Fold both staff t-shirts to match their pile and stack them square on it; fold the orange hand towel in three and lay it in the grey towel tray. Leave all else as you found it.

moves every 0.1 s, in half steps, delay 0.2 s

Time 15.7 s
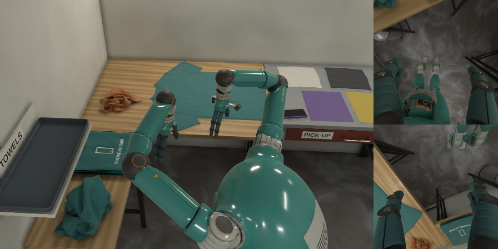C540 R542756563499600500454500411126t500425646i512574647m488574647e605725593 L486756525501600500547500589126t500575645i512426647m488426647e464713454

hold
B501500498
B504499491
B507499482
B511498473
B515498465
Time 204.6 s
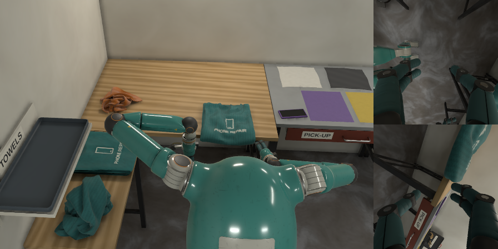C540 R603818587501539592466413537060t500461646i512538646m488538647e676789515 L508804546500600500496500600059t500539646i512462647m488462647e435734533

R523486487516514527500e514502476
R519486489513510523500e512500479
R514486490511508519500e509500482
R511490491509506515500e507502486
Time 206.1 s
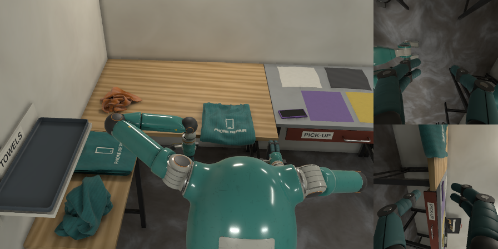C540 R611812583505521598501402521060t500461646i512538646m488538647e680789508 L508804546502600499496501600059t500539646i512462647m488462647e435734533

L528508490493498486500
L535508490489498481500e503502502
L541508489487496477500e503502502
L548506489486494474500e501506503
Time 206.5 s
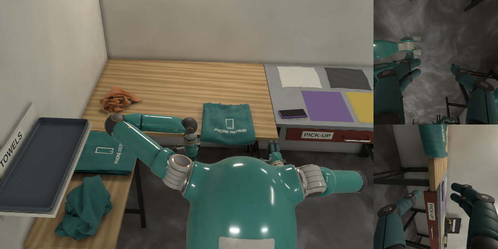C540 R611812583505521598501402521060t500461646i512538646m488538647e680789508 L515805543514599493495508600059t500539646i512462647m488462647e435735534

L555504489484492470500e501512506
L562500490484490466500e502512504
L567496494484486463500e502512504
L570492499483484460500e499512504
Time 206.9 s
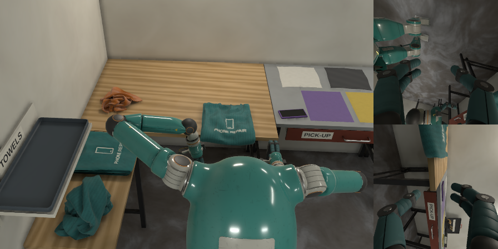C540 R611812583505521598501402521060t500461646i512538646m488538647e680789508 L528806541536592483491521597059t500539646i512462647m488462647e435737535

L573486505483480457500e506516506
L576480512483476457500e504518508
L576474519482474455500e508518510
L574472525482470455500e505524511
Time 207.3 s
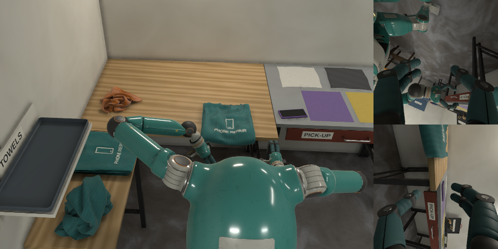C540 R611811583505521598501402521060t500461646i512538646m488538647e680789508 L545802543565573481485537592059t500539646i512462647m488462647e436740536

L573468534482466455500e508530513
L570462539482464455500e510532514
L563462546479462455500e513530516
L558464550478460454500
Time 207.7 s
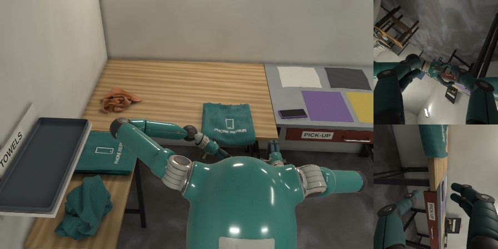C540 R611811583505521598501402521060t500461646i512538646m488538647e680789508 L559795550586549490479553582059t500539646i512462647m488462647e438746539

L549466556478456457500
L540468560476454460500
L530474560474454459500
L519482563473454461500
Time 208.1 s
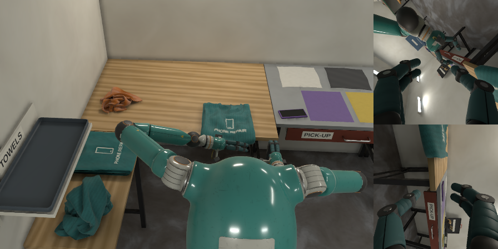C540 R611812583505521598501402521060t500461646i512538646m488538647e680789508 L570787562597521514476573564059t500539646i512462647m488462647e443752544

L508490565473452465500e526546515
L499500564475452469500e528538516
L488512562475450472500e527540513
L477520557474450473500e527542510
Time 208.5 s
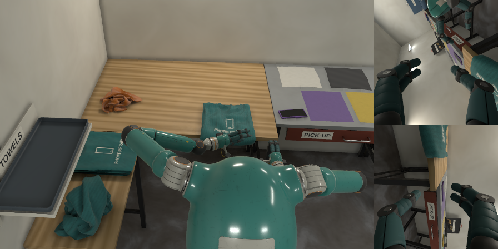C540 R611812583505521598501402521060t500461646i512538646m488538647e680789508 L572784576590502544479589539059t500539646i512462647m488462647e448762547

L470526550475452476500e526540508
L464534543477452480500e527540506
L461538537478454483500e527538506
L457544529478456486500e527538503
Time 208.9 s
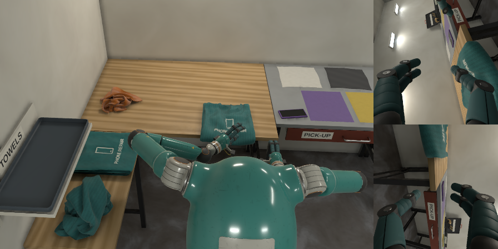C540 R611812583505521598501402521060t500461646i512538646m488538647e680789508 L564791589565499576486598513059t500539646i512462647m488462647e454770549

L455544521481456490500e525536502
L455544514483458493500e526532500
L458544506484462495500e523530501
L460542500484466495500e520528499
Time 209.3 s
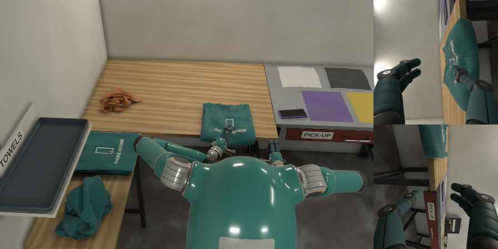C540 R611812583505521598501402521060t500461646i512538646m488538647e680789508 L554801593539508592492600495059t500539646i512462647m488462647e459778549

L462538496486468496500e517526499
L464532493489472498500e517522499
L468530491490476501500e516520498
L472522491493480500500e514516497
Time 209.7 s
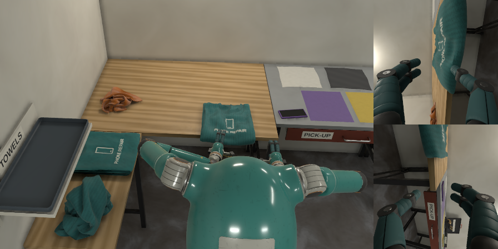C540 R611812583505521598501402521060t500461646i512538646m488538647e680789508 L546808593520515597497599485059t500539646i512462647m488462647e463783549

L479518491494482501500e511514498
L484516492494486501500e511512498
L489510495496490499500e506508499
L492506497e503504499
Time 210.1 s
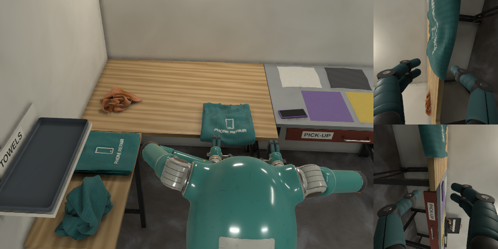C540 R611812583505521598501402521060t500461646i512538646m488538647e680789508 L541813590507520598498598480059t500539646i512462647m488462647e465786548

L498502499500498500500
L500500500
hold
hold
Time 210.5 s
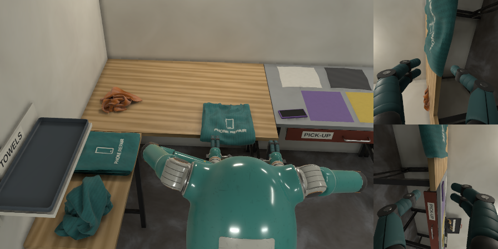C540 R611812583505521598501402521060t500461646i512538646m488538647e680789508 L540814590505521598499598479059t500539646i512462647m488462647e465787548

R485502505t500501500i500499500m500499500 L501500503t500499500i500501500m500501500
R471504512 L499502504
R458506516 L500502507
R453506517502500501500 L499502509
R449506519e455532532 L502502508
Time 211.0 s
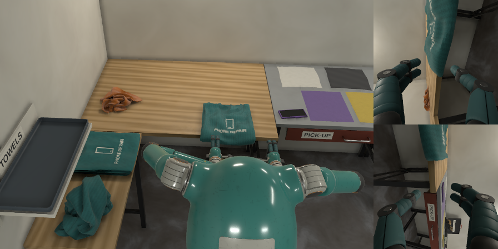C540 R606813585505521598501402521059t500462646i512537647m488537647e675794511 L540814591505521598499598479058t500538646i512463647m488463647e465787548

R448506521e452526536 L502504508
R448506521e452526533 L502504508
R452508519e455524525 L499504509
R457506515e460520521 L500502507
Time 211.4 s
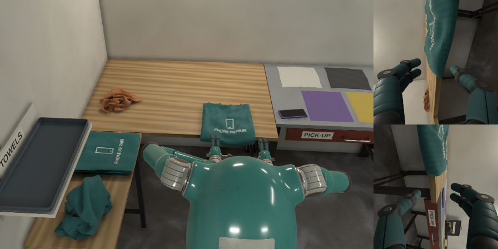C540 R596814589505520598501402520059t500462646i512537647m488537647e665800518 L540814593505521598499598479058t500538646i512463647m488463647e465786549

R465504513e468514520 L499502504
R481504507 L501502503
hold
R500498500
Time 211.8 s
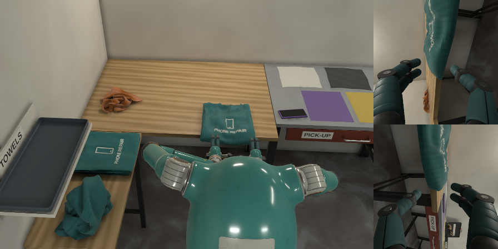C540 R587815592505521598501402521058t500462646i512537647m488537647e658804522 L540815594505521598499598479058t500538646i512463647m488463647e465786549

hold
R499500502t500496500i500504500m500504500 L500502500t500504500i500496500m500496500
R498504506t500493500i500507500m500507500 L499512504t500507500i500493500m500493500
R500508512 L501520510
R502510516i500504500 L500524514
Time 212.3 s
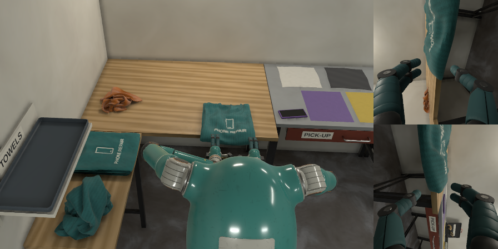C540 R587815592505521598501402521064t500459646i512540647m488540647e658804522 L540816595505521598499598479064t500541646i512460647m488460647e465787548

R501510520 L502524518
R501508524 L501518524
R503506528 L501510527e503492507
R502504530 L502504530
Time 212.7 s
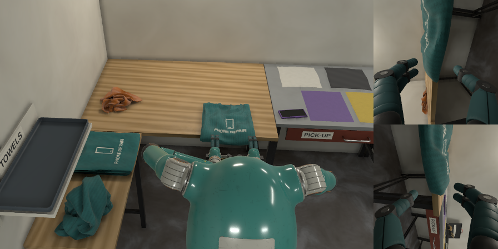C540 R587817596505521598501402520071t500455646i512544647m488544647e657804522 L541820598505521598499598479071t500545646i512457647m488456647e466788548

R502502533 L502500533
R501500534e496488514 L501500534
R502500533e497486515 L500500533
R502502530 L502500530
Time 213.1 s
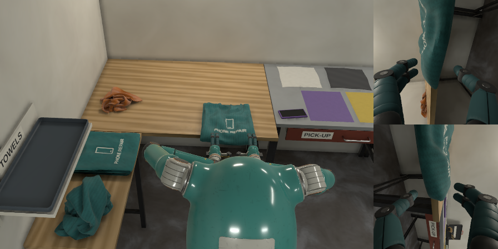C540 R588818603505521598501402521072t500455646i512544647m488544647e656802525 L541821605505521598499598479071t500545646i512456647m488456647e467786549

R502502526 L502500526
R500498514 L502498516
hold
R500500500 L500500500
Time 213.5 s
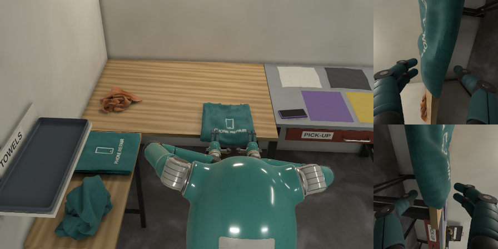C540 R588818609505520598501402520072t500455646i512544647m488544647e656801527 L541821611505521598499598479071t500545646i512456647m488456647e467785550

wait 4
Rt500505500i500495500m500495500 Lt500495500i500505500m500505500
R500498500 L500498500
Rt500505500i500495500m500495500 Lt500495500i500505500
R500496500t500505500i500495500m500495500 L500496500t500495500i500505500m500505500
Rt500505500i500495500m500495500 L500496500t500495500i500505500m500505500
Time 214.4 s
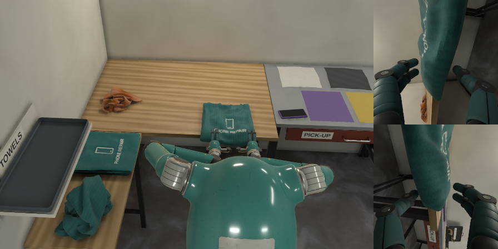C540 R588817609505521598501402521063t500459646i512540647m488540647e656801527 L541821611505521598499598479063t500541646i512461647m488460647e467785550

R499498502t500505500i500495500m500495500 Lt500495500i500505500m500505500
R501498503t500505500i500495500m500495500 L499498502t500495500i500505500m500505500
Rt500505500i500495500m500495500 L499496502t500495500i500505500m500505500
R500496500t500505500i500495500m500495500 Lt500495500i500505500m500505500
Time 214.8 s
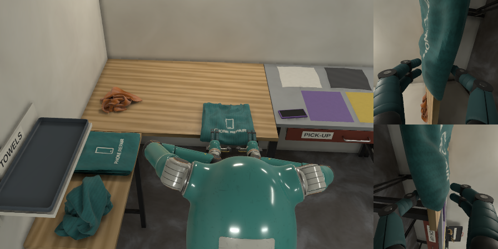C540 R588817609505521598501402521054t500464646i512535647m488535647e656800527 L541820611505521598499598479054t500536646i512465647m488465647e467785550

Rt500505500i500495500m500495500 L500498500t500495500i500505500m500506500
R500496500t500505500i500495500m500495500 L500498500t500495500i500505500m500506500
Rt500506500i500495500m500495500 L502496501t500495500i500505500m500506500
R502498501t500506500i500495500m500495500 Lt500495500i500505500m500506500
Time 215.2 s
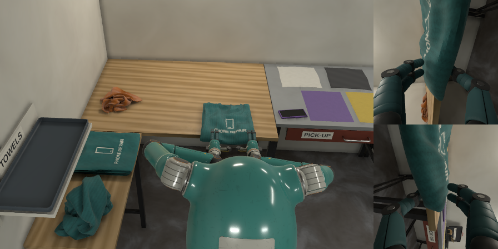C540 R588816609505521598501402521042t500470646i512529647m488529647e656800527 L541820611505521598499598479041t500530646i512471647m488471647e467785550

R502498501t500506500i500495500m500495500 L500496500t500495500i500505500m500506500
R500496500t500506500i500495500m500495500 Lt500495500i500505500m500506500
R500496500t500506500i500495500m500495500 Lt500495500i500505500m500506500
Rt500506500i500495500m500495500 L500498500t500495500i500505500m500506500
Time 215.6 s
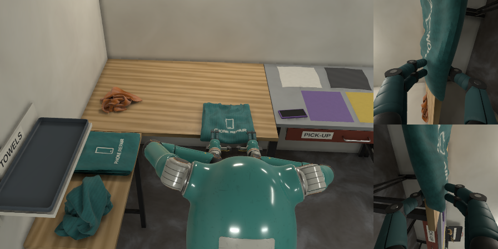C540 R588816609505521598501402521031t500476646i512524647m488524647e656800527 L541819611505521598499598479030t500524646i512476647m488477647e467784550

Rt500506500i500495500m500495500 Lt500495500i500505500m500506500
Rt500506500i500495500m500495500 Lt500494500i500505500m500506500
Rt500506500i500495500m500494500 Lt500494500i500505500m500506500
Rt500506500i500495500m500494500 Lt500494500i500505500m500507500
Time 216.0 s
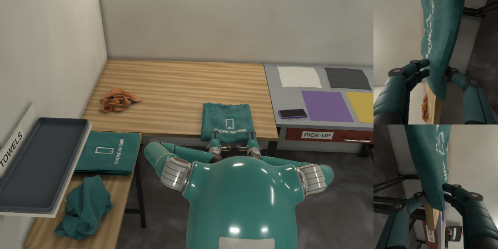C540 R588815609505521598501402521019t500483646i512518647m488519647e656800527 L541819611505521598499598479019t500519646i512481647m488484647e467784550

Rt500506500i500494500m500494500 Lt500494500i500506500m500507500
Rt500506499m500494499 Lt500494500i500506500m500507499
Rt500507499i500494499m500493499 Lt500494500i500506500m500508499
Rt500508499i500493499m500493499 Lt500493499i500507499m500509498
